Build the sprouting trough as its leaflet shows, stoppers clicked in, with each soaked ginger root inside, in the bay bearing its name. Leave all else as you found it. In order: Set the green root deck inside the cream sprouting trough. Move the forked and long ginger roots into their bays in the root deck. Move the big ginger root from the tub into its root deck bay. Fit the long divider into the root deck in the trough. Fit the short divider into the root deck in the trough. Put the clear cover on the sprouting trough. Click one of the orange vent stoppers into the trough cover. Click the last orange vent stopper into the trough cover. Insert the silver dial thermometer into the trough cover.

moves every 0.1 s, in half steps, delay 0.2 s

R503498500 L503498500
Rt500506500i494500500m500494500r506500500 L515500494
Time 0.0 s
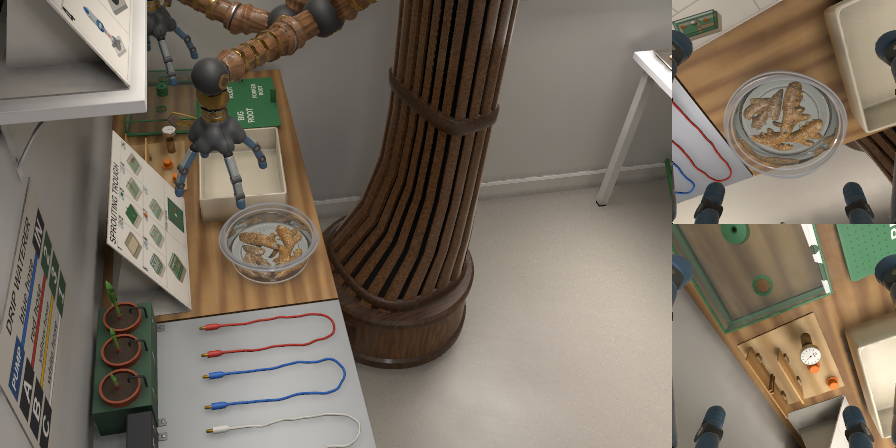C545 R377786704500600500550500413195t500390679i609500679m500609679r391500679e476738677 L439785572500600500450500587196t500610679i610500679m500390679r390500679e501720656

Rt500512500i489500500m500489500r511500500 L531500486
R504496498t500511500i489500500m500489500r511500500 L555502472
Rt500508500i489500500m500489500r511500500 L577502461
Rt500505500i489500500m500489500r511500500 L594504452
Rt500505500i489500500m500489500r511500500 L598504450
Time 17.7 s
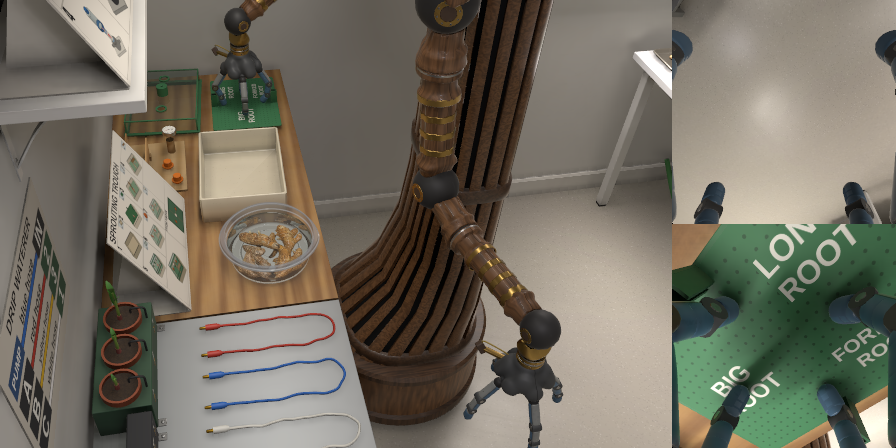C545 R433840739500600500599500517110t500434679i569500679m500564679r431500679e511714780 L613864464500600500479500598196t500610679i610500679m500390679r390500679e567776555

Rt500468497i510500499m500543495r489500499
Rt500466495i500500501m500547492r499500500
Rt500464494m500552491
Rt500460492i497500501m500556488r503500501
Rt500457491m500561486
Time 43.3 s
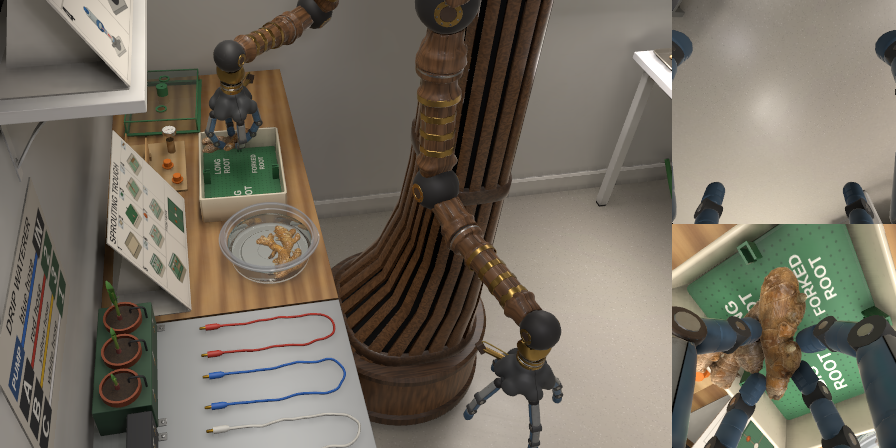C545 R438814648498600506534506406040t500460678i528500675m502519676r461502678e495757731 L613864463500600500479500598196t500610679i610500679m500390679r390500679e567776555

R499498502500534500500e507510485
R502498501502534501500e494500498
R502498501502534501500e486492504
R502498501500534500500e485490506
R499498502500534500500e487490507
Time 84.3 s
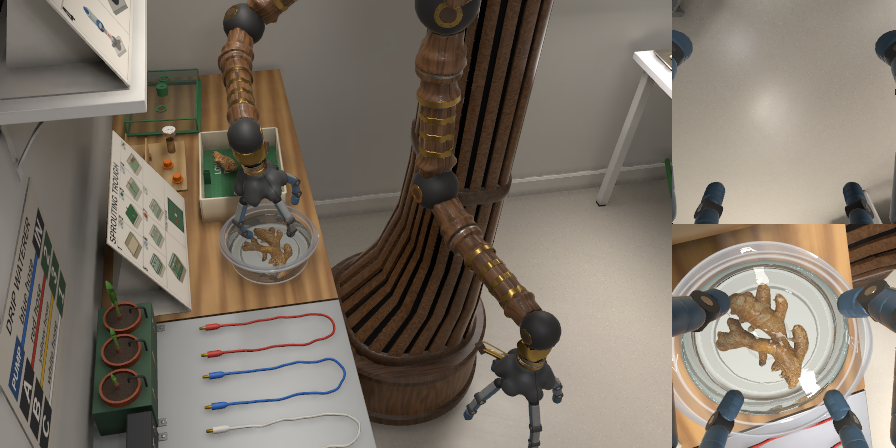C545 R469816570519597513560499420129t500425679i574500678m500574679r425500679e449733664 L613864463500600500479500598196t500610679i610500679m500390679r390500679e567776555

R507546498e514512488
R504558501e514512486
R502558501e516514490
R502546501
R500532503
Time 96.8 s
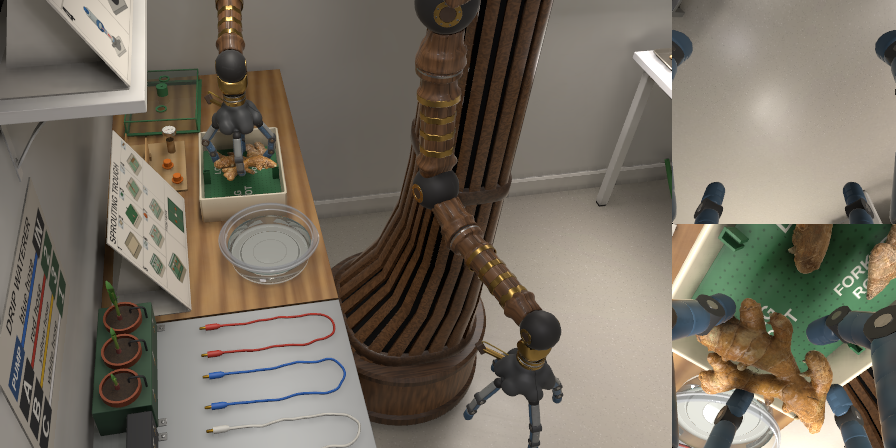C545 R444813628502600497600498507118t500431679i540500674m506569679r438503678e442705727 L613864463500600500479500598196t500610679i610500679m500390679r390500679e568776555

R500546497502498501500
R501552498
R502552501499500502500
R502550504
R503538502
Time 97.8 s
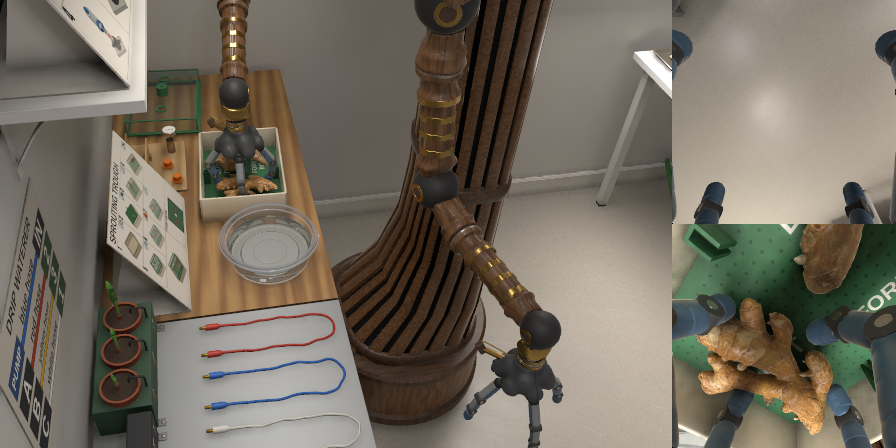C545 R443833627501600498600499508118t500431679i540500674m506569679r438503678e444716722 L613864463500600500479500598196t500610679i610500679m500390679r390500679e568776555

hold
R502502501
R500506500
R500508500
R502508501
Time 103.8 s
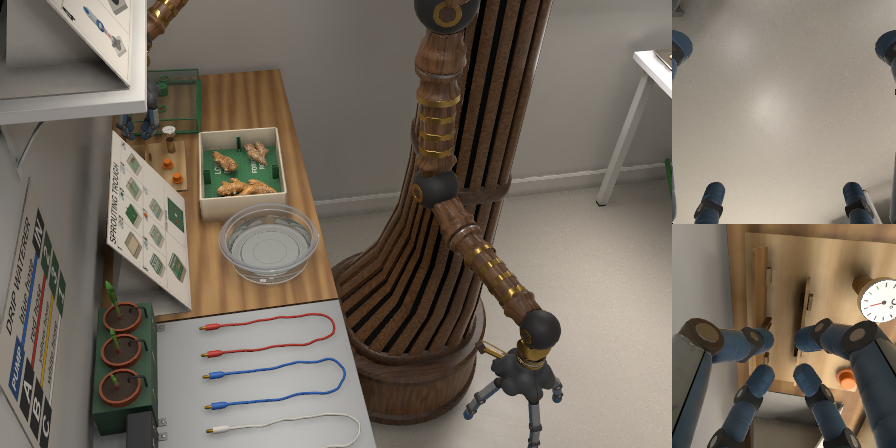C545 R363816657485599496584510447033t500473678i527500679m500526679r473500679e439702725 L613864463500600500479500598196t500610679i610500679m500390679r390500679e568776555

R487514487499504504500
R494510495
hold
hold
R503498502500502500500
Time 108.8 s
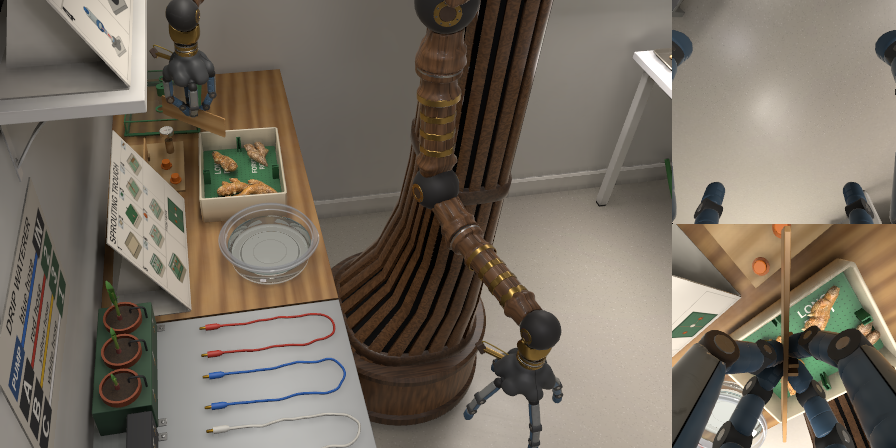C545 R416785641497600500593503536007t500489675i516498678m498516678r490498674e439678737 L613864463500600500479500598196t500610679i610500679m500390679r390500679e568776555

R581552488502464497500
R566568488501466498500
R547580492503466500500
R531584496503468500500m509459467
R518574499500472500500
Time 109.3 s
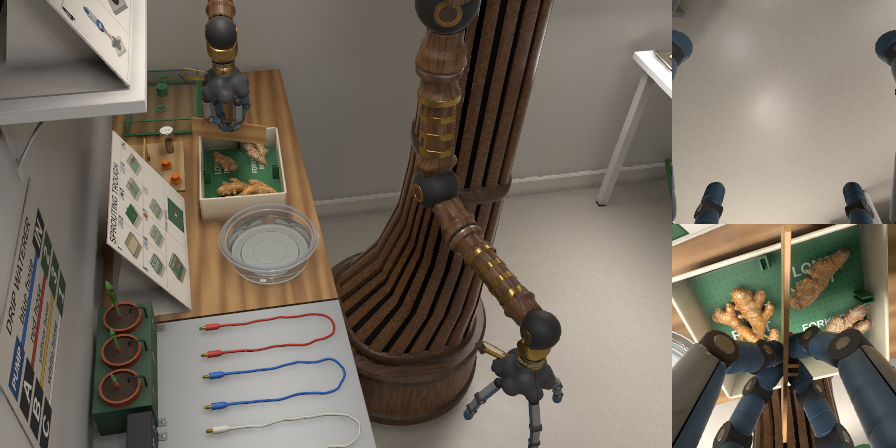C545 R438799637498600502576500565007t500489675i516498678m498516678r490498674e437687730 L613864463500600500479500598196t500610679i610500679m500390679r390500679e568776555

R510558500500478500500i460509468
R504538501500486500500
R503522502500492500500
R502508501499496502500
hold
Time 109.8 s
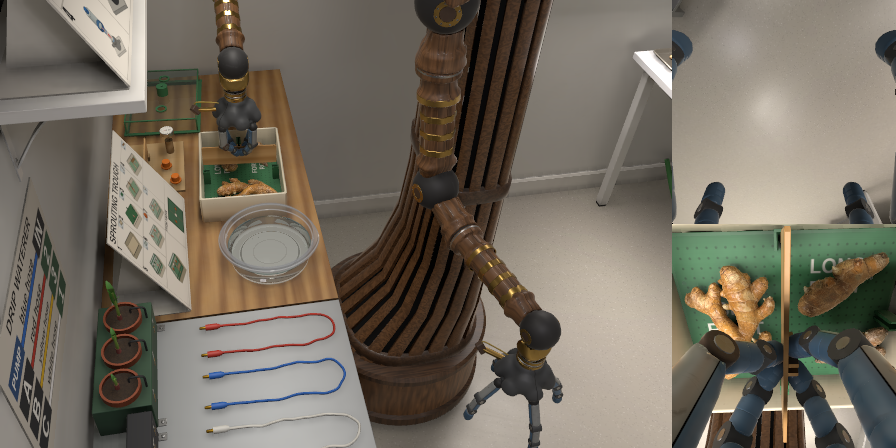C545 R441815637498600503560499580007t500489675i516498678m498516678r490498674e436694725 L613864463500600500479500598196t500610679i610500679m500390679r390500679e568776555

hold
hold
R502500501503500500500
R503502500504500498500
R503504500
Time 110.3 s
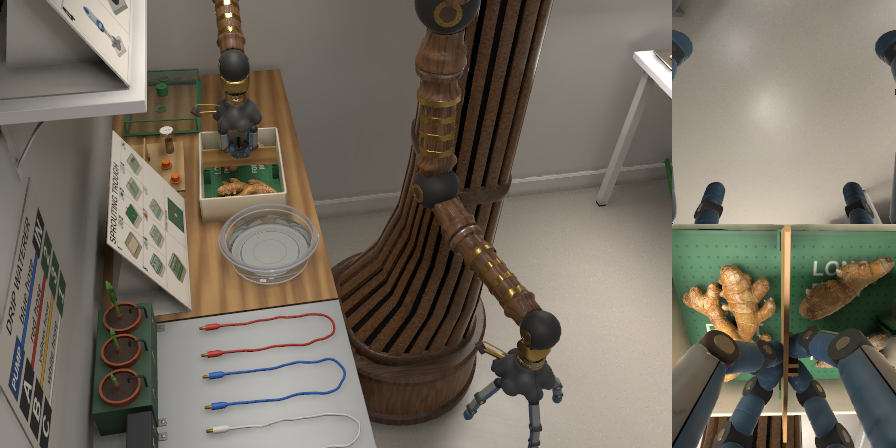C545 R441816637498600503559499581007t500489675i516498678m498516678r490498674e436694725 L613864463500600500479500598196t500610679i610500679m500390679r390500679e568776555

R503504500m510458467
R502504501
R502506501i460510468
R503510502
R502510501
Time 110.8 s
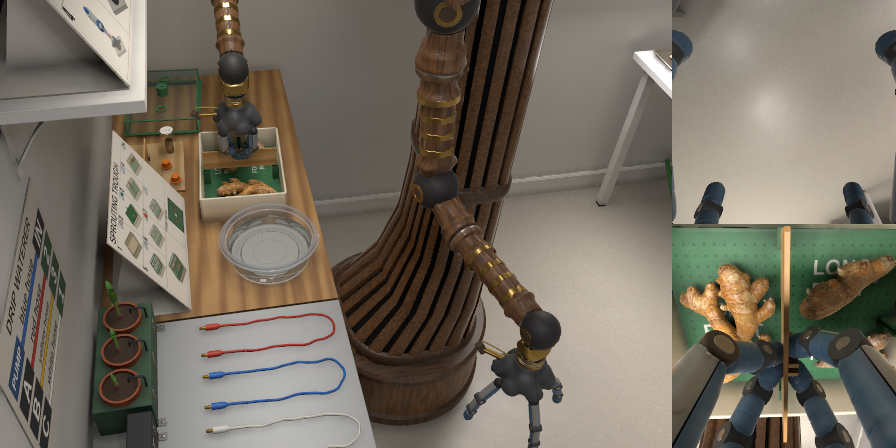C545 R441817637499600504559497581007t500489675i516498678m498516678r491499674e436695723 L613864463500600500479500598196t500610679i610500679m500390679r390500679e568776555

R502510501
R502508501
R502508501m510458466
R502508501
R502510501
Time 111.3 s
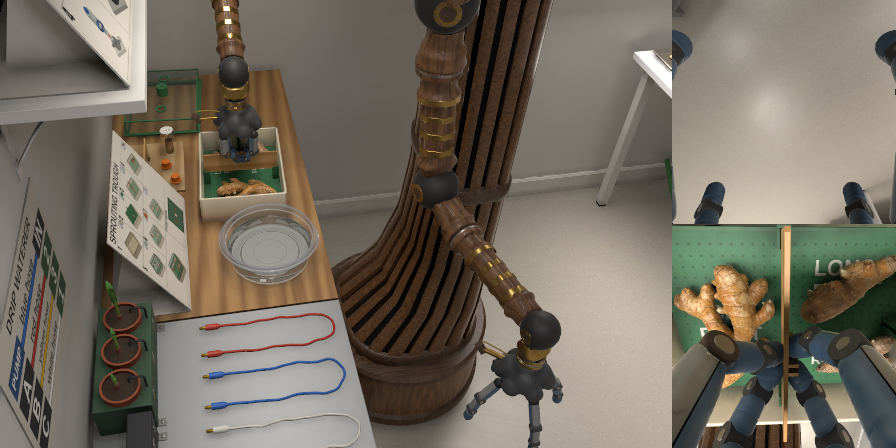C545 R441820637499600504559497581007t500489675i516498678m498516678r491499674e436697723 L613864463500600500479500598196t500610679i610500679m500390679r390500679e568776555

R502510501
R502510501
R502510501
R503508502
R503508502i460510467
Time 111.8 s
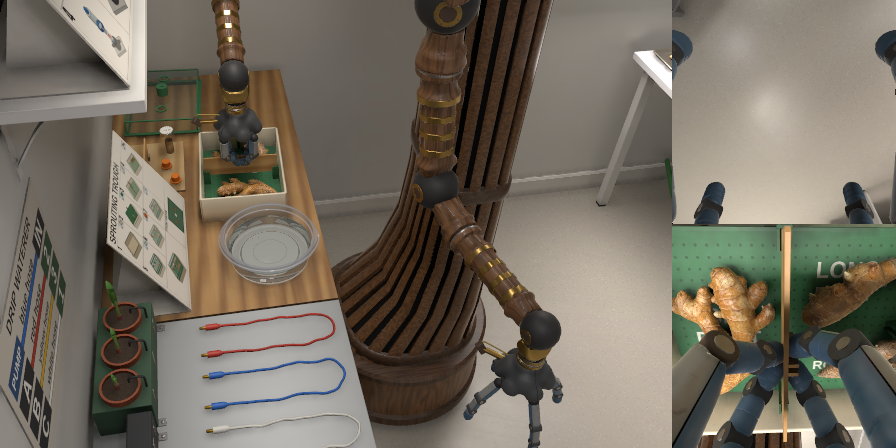C545 R441823637499600504559497581007t500489675i516498678m498516678r491499674e437699722 L613864463500600500479500598196t500610679i610500679m500390679r390500679e568776555

R502510501
R502510501m511458466
R502508501i460511467
R502508501
R502510501
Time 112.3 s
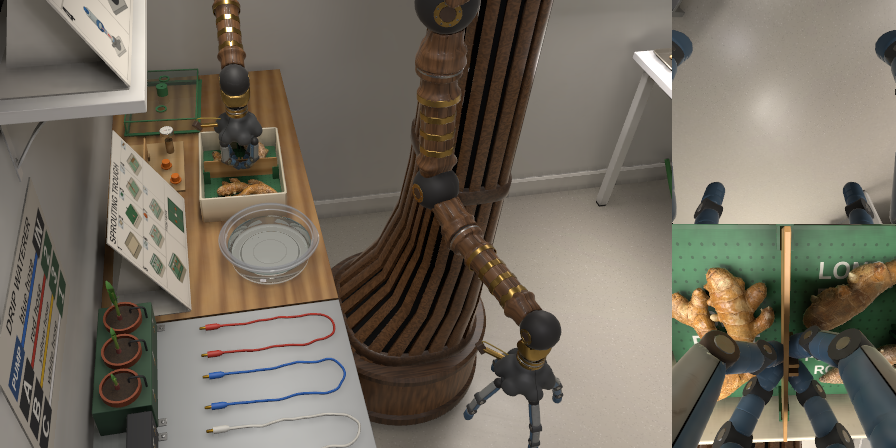C545 R442826637499600504559497581007t500489675i516498678m498516678r491499674e437700722 L613864463500600500479500598196t500610679i610500679m500390679r390500679e568776555

R502510501
R502508501
R502508501
R502506501
hold
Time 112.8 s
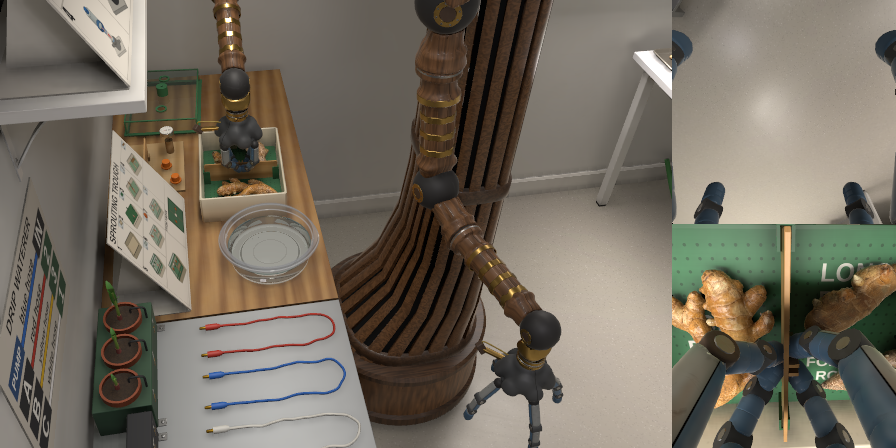C545 R441829637499600504559497581007t500489675i516498678m498516678r491499674e437702721 L613864463500600500479500598196t500610679i610500679m500390679r390500679e568776555

hold
Rt500521485i461507470m507459468r530501476
Rt500510494i482504490m504481489r515501491
Rt500499500i500501500m501500500r501500500
Ri501500500m500501500r499500500
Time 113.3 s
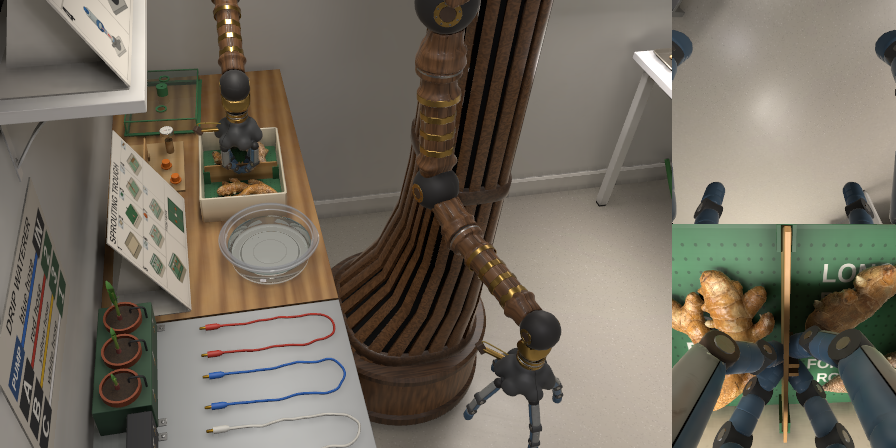C545 R441830637499600504559497581008t500489675i516498678m498516678r490499674e438702721 L613864463500600500479500598196t500610679i610500679m500390679r390500679e568776555

Rt500499499i501500499m500501499r499500499
Rt500499499i501500499m500501499r498500499
Rt500497499i503500499m500503499r497500499
Rr497500500
Ri503501500m500503500
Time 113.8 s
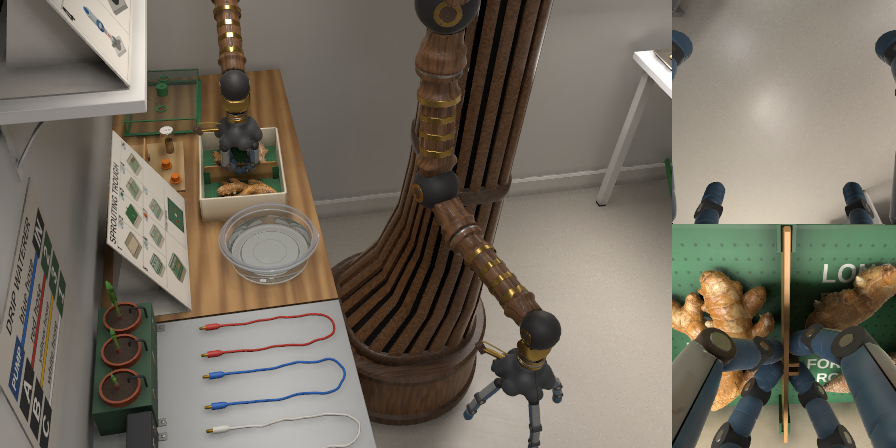C545 R441830637499600504559497581015t500485675i520498678m498520679r487498675e437702721 L613864463500600500479500598196t500610679i610500679m500390679r390500679e568776555

Rt500497501i501501500m501502500r496501501
Rt500496503i501501501r494501503
Rt500495503i501501501m502501501r494501504
Rt500496502r495501503
Rt500497501
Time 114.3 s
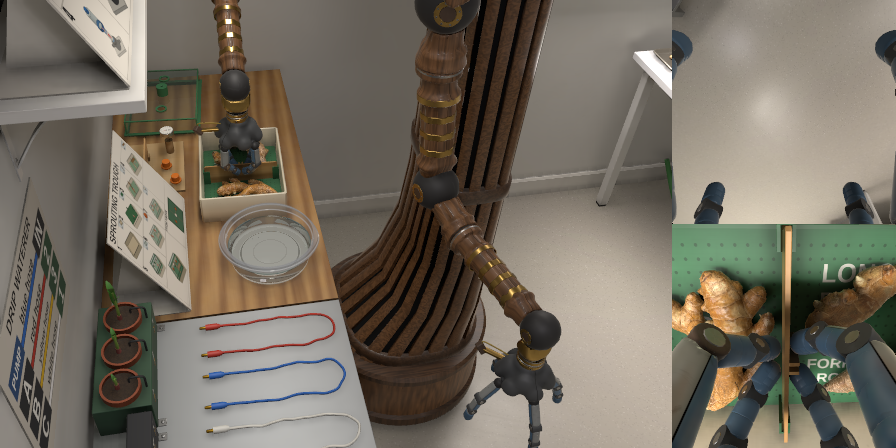C545 R441830637499600504559497581022t500481676i523499678m498523678r482499675e438702721 L613864463500600500479500598196t500610679i610500679m500390679r390500679e568776555

Ri500501500r498500501
hold
R502486501r499500500 L489492504
R502470501r499500500 L470484509
R502452501 L445474515
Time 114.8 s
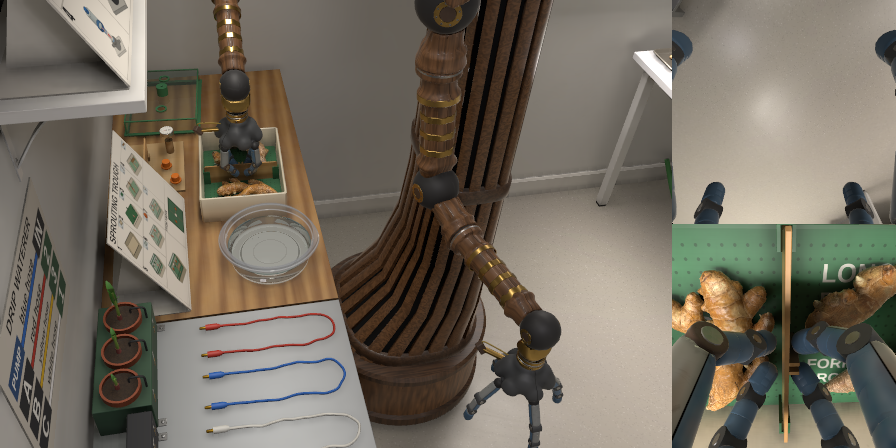C545 R441830637499600504559497581027t500477679i523500679m500524679r477500679e438702721 L613864463500600500479500598196t500610679i610500679m500390679r390500679e568776555

R499438502500504500500t500499500i501500500m500501500r498500500 L425464520
R486438504501514498500t500496500i504500500m500504500r496500500 L413458523
R471448508501526498500r496500500 L407456524e394486518
R457462512500534500500 L405456524e403482523
R448472515499536502500 L405456527e408478526
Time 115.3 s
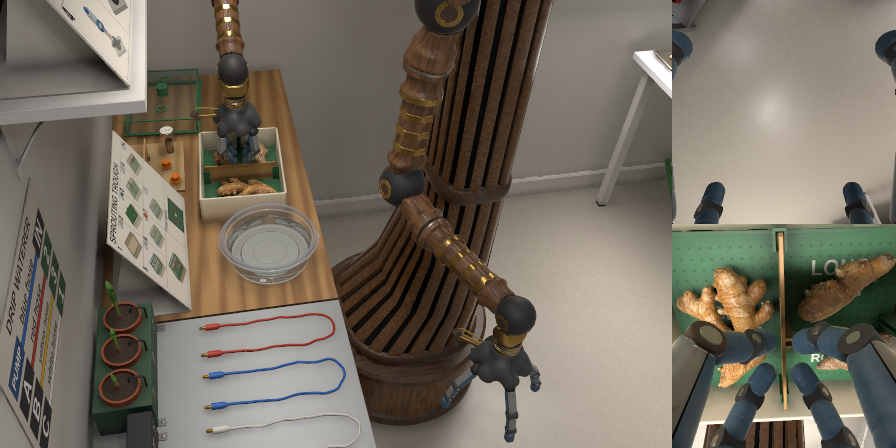C545 R439815637499600505565497576032t500474679i525500679m500526679r474500679e436693725 L595855468500600499479501598196t500610679i610500679m500390679r390500679e539774558

R442482515499534502500i501500500 L405456527
R442488515498534499500 L405456524
R440492514500534500500 L405456524
R439494516499534502500 L405456524
R440496514499536502500e503502505 L405458524e439468541
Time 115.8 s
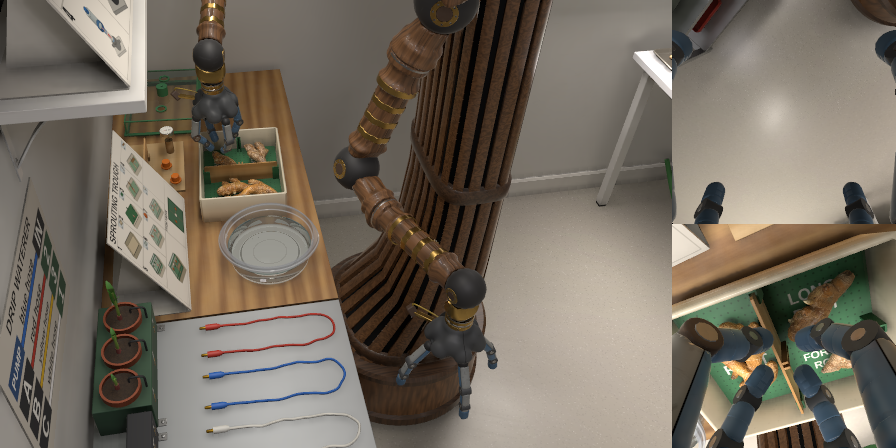C545 R424810641501600504586497550035t500473679i528500679m500527679r472500679e438693730 L568843475500600499479501598196t500610679i610500679m500390679r390500679e515766566

R440496514499536502500 L405458524
R440498514500534503500 L405458524
R439502516500534503500 L405458524
R440502514499534502500 L406458525
R440504514498534503500 L406458522
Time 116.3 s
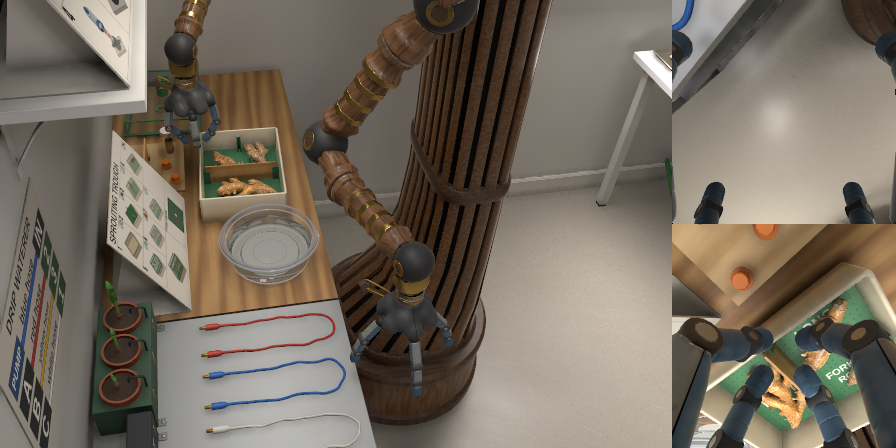C545 R406809645501600503598498519035t500473679i528500679m500527679r472500679e439694731 L541831482500600499479501598196t500610679i610500679m500390679r390500679e498756578

R440504514499534504500 L406458522
R442506512500534503500e495510481 L405460524
R442506512500534503500e493510477 L405462524e469462542
R442508512500534503500e495514478 L406462522
R442510512499534502500e496516476 L405462524
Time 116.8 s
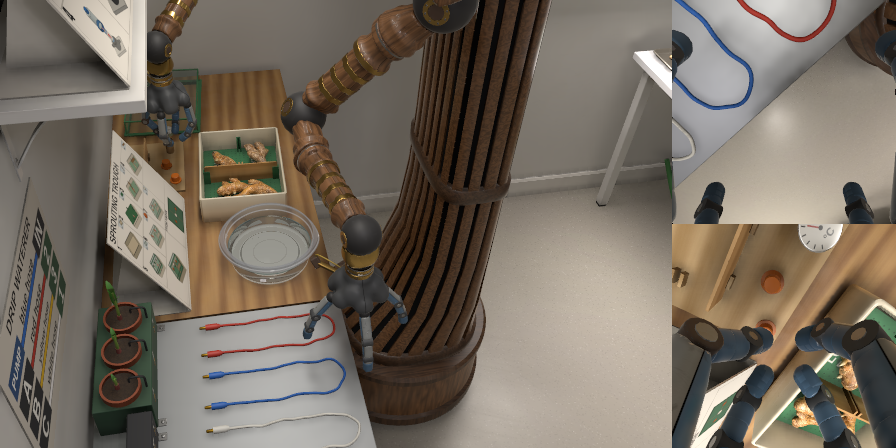C545 R391811649501600502599499489035t500473679i528500679m500527679r472500679e439697729 L517821488500600499479501598196t500610679i610500679m500390679r390500679e489747588

R442512512499534504500 L405462524
R446518513499534504500 L406464522
R450520511500532503500 L406468522
R464520507500526503500 L415476520
R482518504500518503500 L431484517
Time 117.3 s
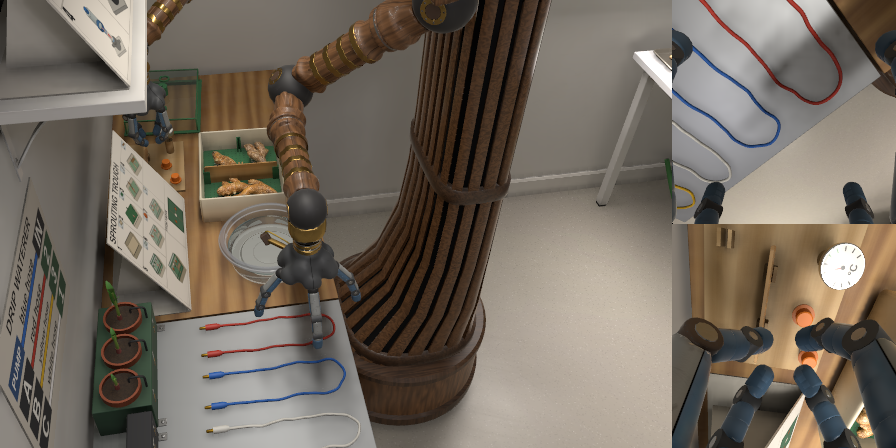C545 R373816653501600501589500454035t500473679i528500679m500527679r472500679e438703721 L488809496500600500479500598196t500610679i610500679m500390679r390500679e480734600

R493510502500510503500 L452496513
R501502498 L471504508
L488506503
hold
hold
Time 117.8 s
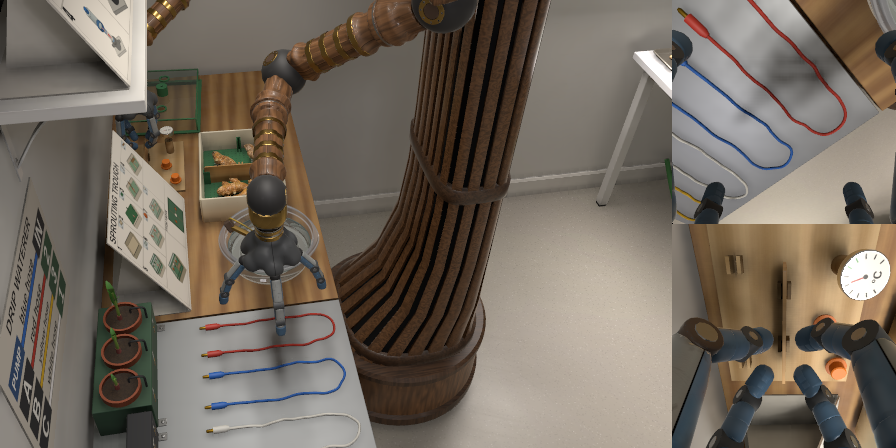C545 R368819654500600501583500444035t500473679i528500679m500527679r472500679e438705719 L473807500501600500479500598196t500610679i610500679m500390679r390500679e479730603

hold
hold
L502500497
R504496495
L502498497
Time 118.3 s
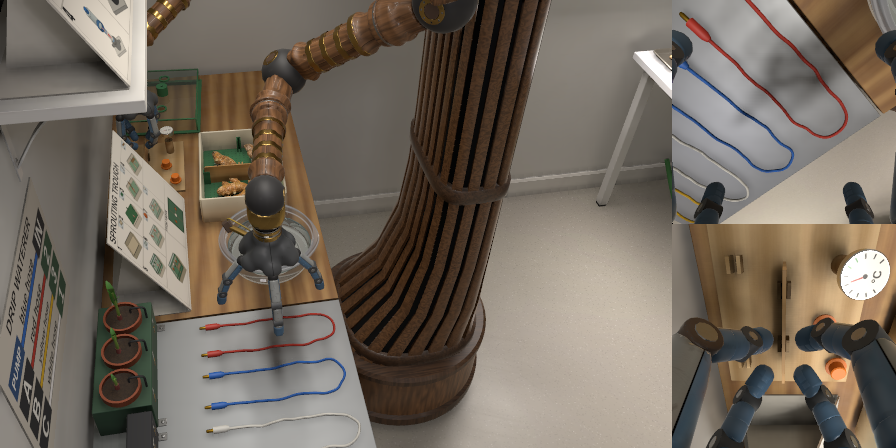C545 R368819654500600501583501444035t500473679i528500679m500527679r472500679e438705719 L472807500500600500479500598196t500610679i610500679m500390679r390500679e479730603

hold
hold
R500510500
R500524503
R502536501502502501500e498518473
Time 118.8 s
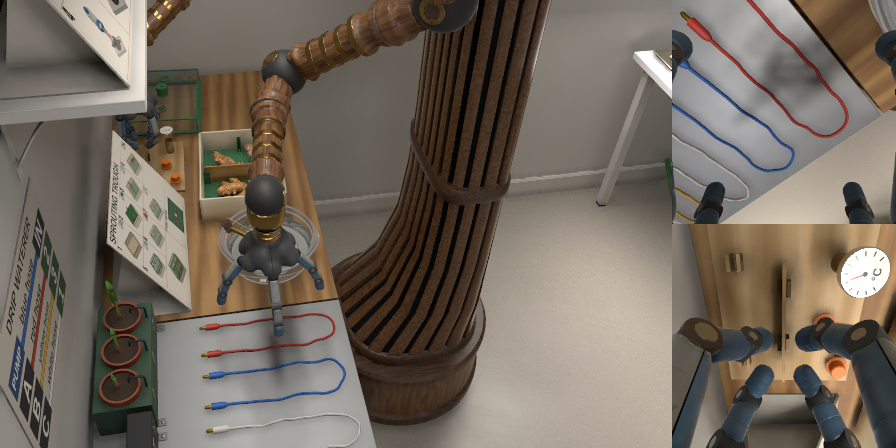C545 R368819654500600501583501444035t500473679i528500679m500527679r472500679e438706718 L472807500500600500479500598196t500610679i610500679m500390679r390500679e478730603

R502542501
R502538501
R503530500
R501520498
R503514500
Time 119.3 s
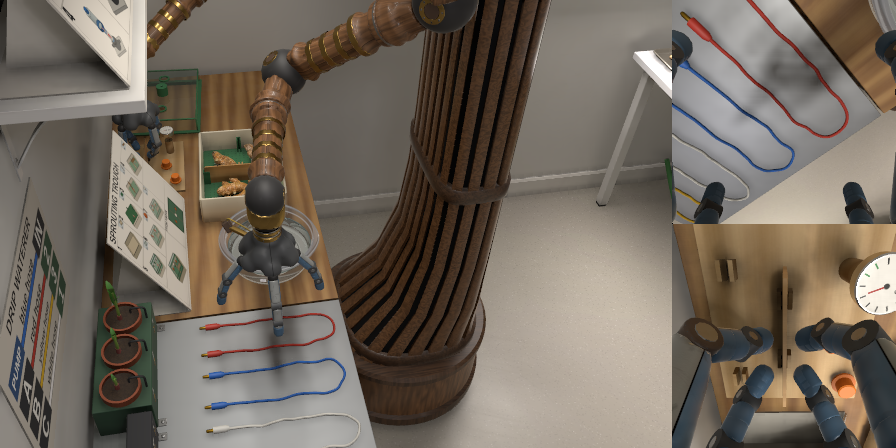C545 R368830654500600501582501443035t500473679i528500679m500527679r472500679e439711714 L472807500500600500479500598196t500610679i610500679m500390679r390500679e478730603

R503506500
hold
hold
Rt500502500i497500500m500496499r503500500
Rt500504500i495500500m500494499r505500500
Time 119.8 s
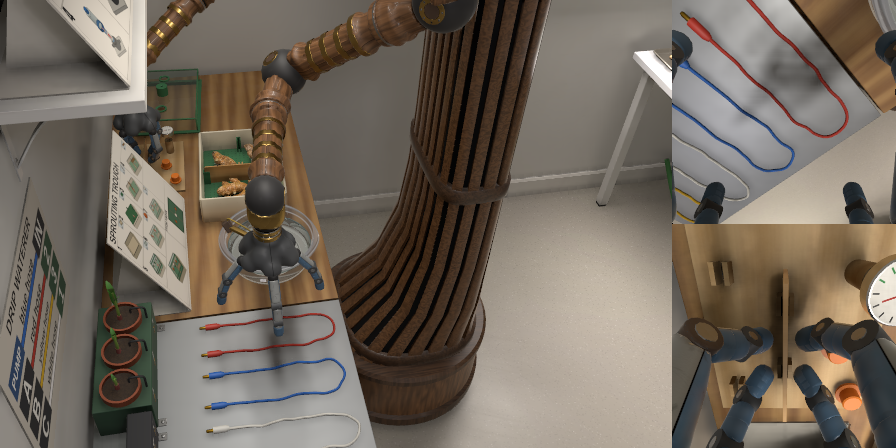C545 R368833654499600501582501443035t500473679i528500679m500527679r472500679e439712713 L472807500500600500479500598196t500610679i610500679m500390679r390500679e478730603

Rt500504500i495500500m500495500r505500500
Rt500504500i495500500m500496500r505500500
Rt500504500i495500500m500495500r505500500
Rt500504500i495500500m500495500r505500500
Rt500504500i494500500m500495500r506500500
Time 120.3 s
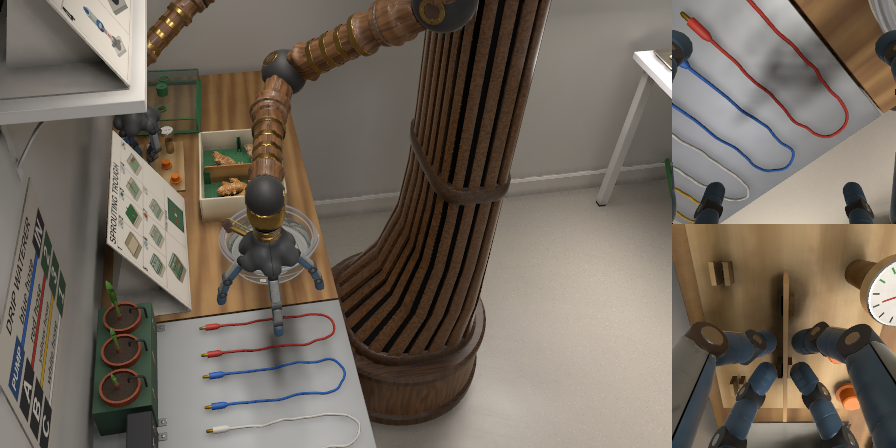C545 R368833654499600501582501443024t500478679i522500679m500521679r478500679e439712713 L472807500500600500479500598196t500610679i610500679m500390679r390500679e478730603

Rt500504500i494500500m500495500r506500500
Rt500505501i494500500m500495500r506500500
Rt500505500i494500499m500494499r506500499
Rt500505500i498500499m500499499r501500499
Rt500511493i482499489m500483490r518501489
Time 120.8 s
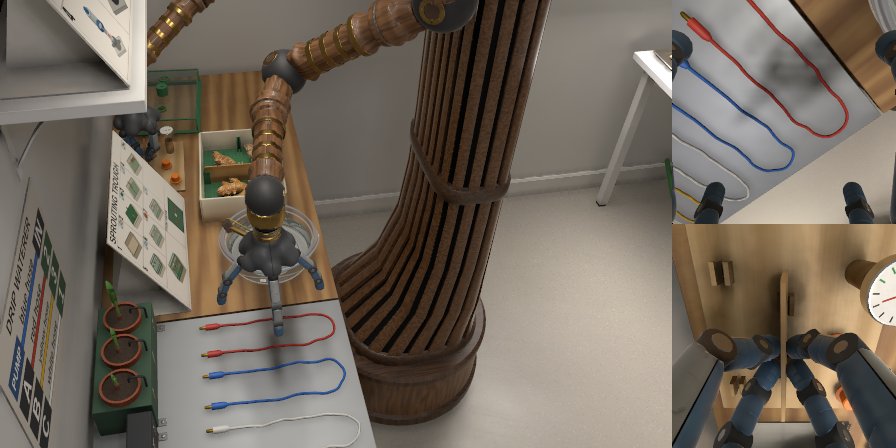C545 R368833654499600501582501443011t500484680i515500680m500515680r485500680e439712713 L472807500500600500479500598196t500610679i610500679m500390679r390500679e478730603

Rt500521485i467499476m499468477r533501476
Rt500528477i457498463m499458464r542501464
Rt500527479i459498465m499460466r540502467
Rr538503468
Ri460497467m498461468
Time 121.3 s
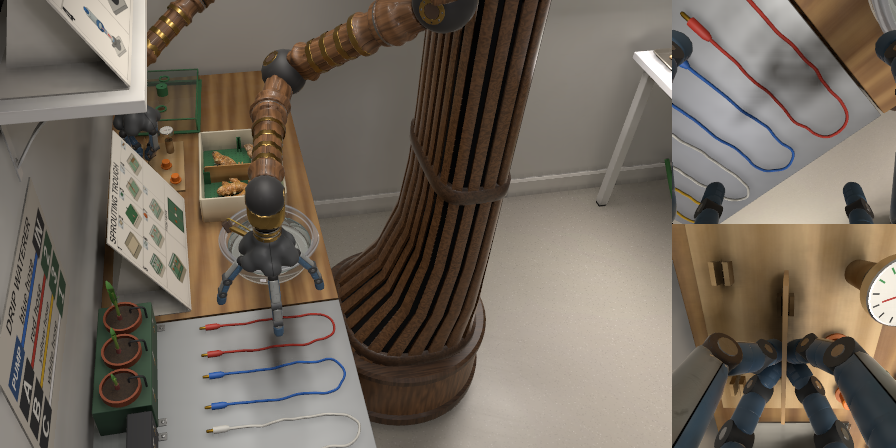C545 R368833654499600501582501443003t500489677i511502678m501511677r490498677e439712713 L472807500500600500479500598196t500610679i610500679m500390679r390500679e478730603

hold
hold
R503480500
R503460500
R503440500m498461467r538504468e491466518
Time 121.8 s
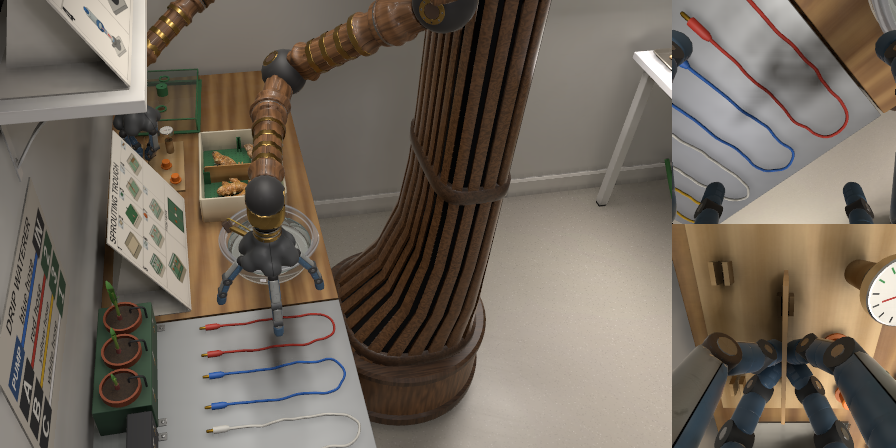C545 R368833654499600501582501443003t500489677i511502678m501511677r490498677e439712714 L472807500500600500479500598196t500610679i610500679m500390679r390500679e478730603

R510430497e490460523
R524416499e496456538
R543410501i460496467r538505469e501456547
R566420501e511458557
R586438501500502497500e517470556
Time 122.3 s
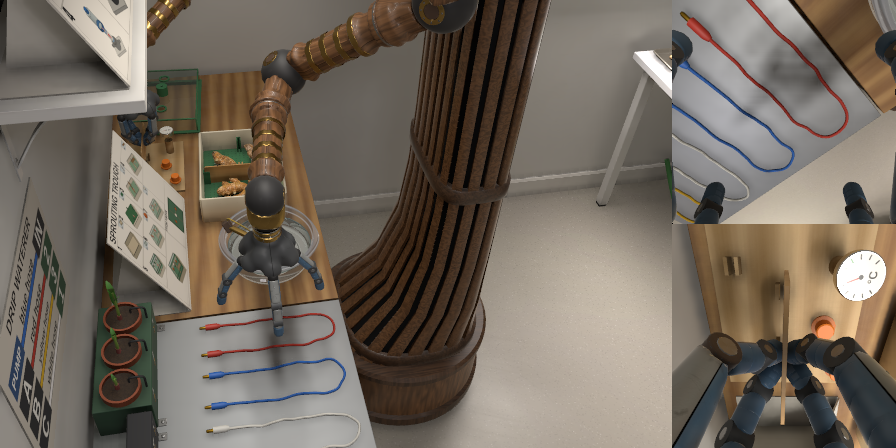C545 R371814655498600501582502443003t500489677i511502678m501511677r490498677e438700725 L472807500500600500479500598196t500610679i610500679m500390679r390500679e478730603

R600458503e522482553
R606474502500502497500e524490547
R610490500i460495466m497461467r538506469e525500540
R611500501e525508535
R611510501e527512534
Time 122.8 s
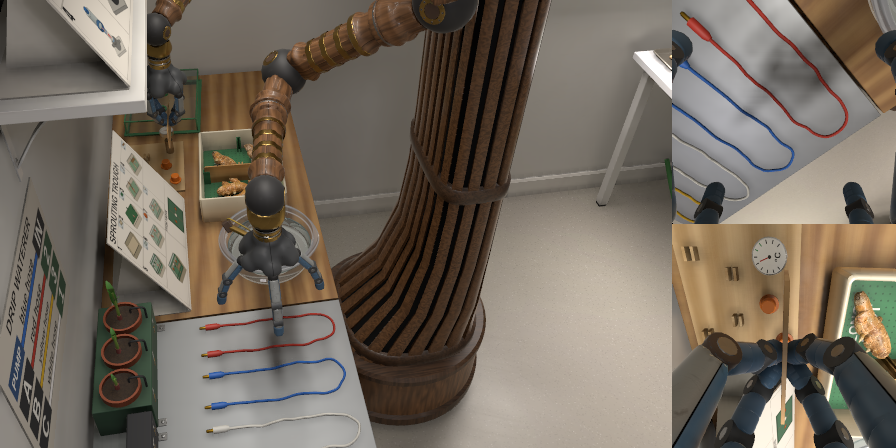C545 R395801655498600501581502442003t500489677i511502678m501511677r490498677e445694741 L472807500500600500479500598196t500610679i610500679m500390679r390500679e478730603

R610516500500502497500
R607522500
R601526501
R587528503t501526481i460494466r537507469
R568528501500500497500
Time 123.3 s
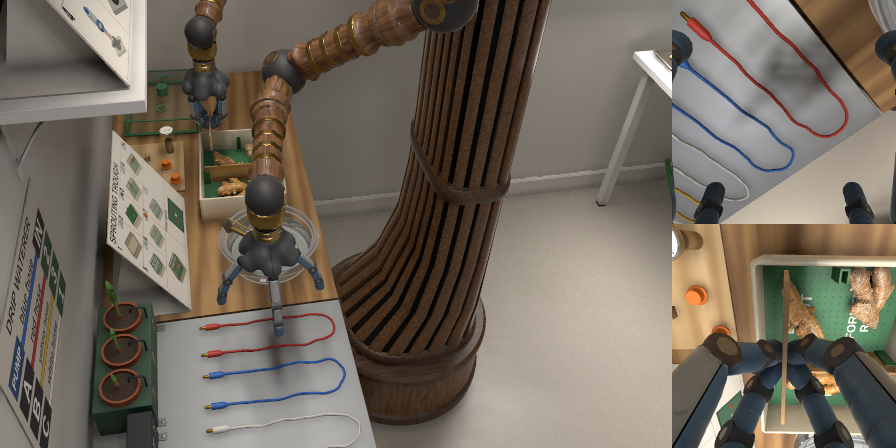C545 R425806656499600501581501441003t500489677i511502678m501511677r490498677e454700750 L472807500500600500479500598196t500610679i610500679m500390679r390500679e478730603

R546524500
R527516498
R514508498
hold
Rt501526481i460493466r537508470
